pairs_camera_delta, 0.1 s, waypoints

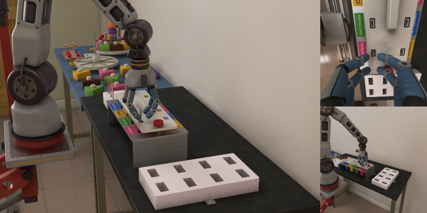R -57 20 1506, 3 93 36, 95 -13 27, 17, tips 18 -16 147, 18 16 146, -18 15 146, -18 -15 146. Camera 698, -1 -94 -35

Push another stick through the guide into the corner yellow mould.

position x=-4 y=-28 z=+24 grip=-1 thumb thumb_x=+0 thumb_y=-1 thumb_z=+0 index index_x=+0 index_y=+1 index_z=+0 middle middle_x=+0 middle_y=+1 middle_z=+0 ring ring_x=+0 ring_y=-1 ring_z=+0
